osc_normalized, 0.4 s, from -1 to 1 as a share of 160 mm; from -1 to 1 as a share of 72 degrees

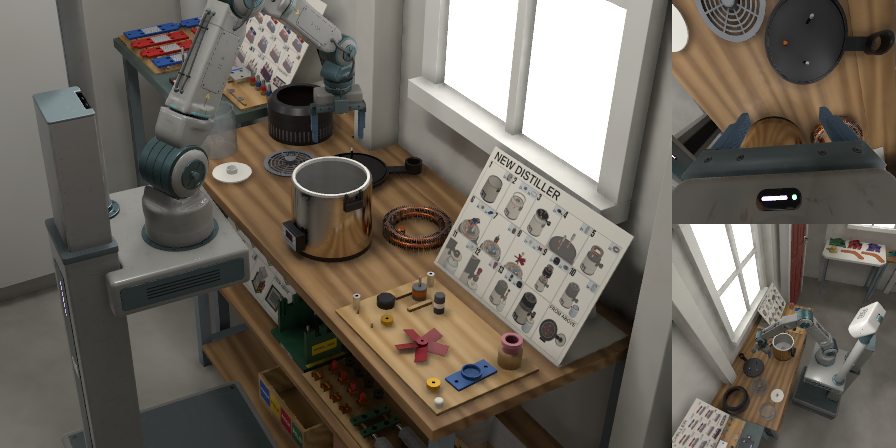R 521 165 181, 0 -1 -100, 96 -28 0, 100. Base. Camera -460 -1819 1363, 37 75 -55, 90 -44 0

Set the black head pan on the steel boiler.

[0.167, 0.166, -0.112, -0.003, 0.004, 0.383, -0.82, 0.000, 0.000, 0.000]
